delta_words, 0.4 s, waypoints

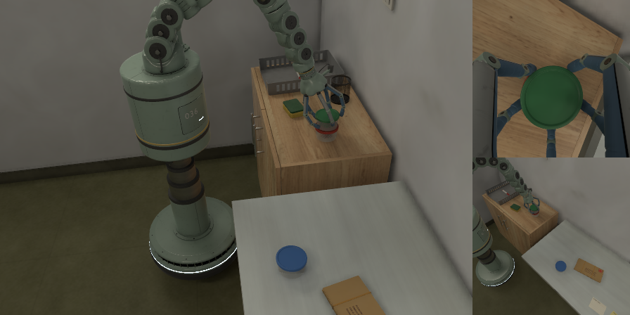R 266 913 1367, 37 93 -3, -38 12 -92, 80, tips 0 -46 191, 47 -15 191, 26 36 191, -28 38 191, -44 -14 191. Camera 1797, -5 62 79, 100 8 0

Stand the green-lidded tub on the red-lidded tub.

R right 1 tipaway 0 close 5t500500500i499500500m499499500r500499500l501500500
